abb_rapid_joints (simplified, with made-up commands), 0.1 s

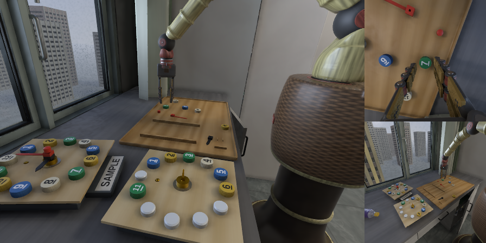R joints 1 46 28 64 0 43 59, 732 -13 58, -1 0 -100, 87 49 -1, 40. Torso joints 263. Base. Camera 300 835 334, 34 -86 -39, -92 -38 5
MoveAbsJ [1.1,45.6,27.6,63.9,0.0,42.8,59.4], v10, fine, tool0;
g_MoveTo 40.3;
Set_torso [263.4];
Set_base [0.0,0.0,0.0];

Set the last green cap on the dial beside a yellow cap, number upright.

MoveAbsJ [1.1,46.4,27.7,63.4,0.0,42.4,59.4], v40, fine, tool0;
Set_base [0.0,0.1,0.0];
